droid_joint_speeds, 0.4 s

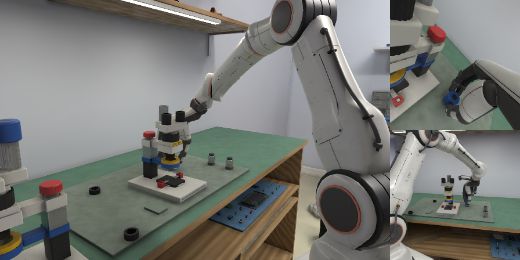R joints 13 24 93 31 54 -95, 706 -17 56, 3 3 -100, 77 64 4, 32, tips 21 40 177, 34 94 178, 9 94 178, -14 57 94, -30 56 84. Torso joints 328. Base. Camera -117 462 359, 80 -56 -21, -57 -82 1

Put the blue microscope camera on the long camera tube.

[0.00, -0.03, -0.03, -0.06, 0.05, 0.05, 0.89, 0.004, 0.034, -0.009, -0.002, -0.022, -0.007, 0.000, -0.023, -0.008, 0.000, 0.000, -0.014, 0.002, 0.003, -0.010, 0.000, 0.000, 0.000, 0.000]
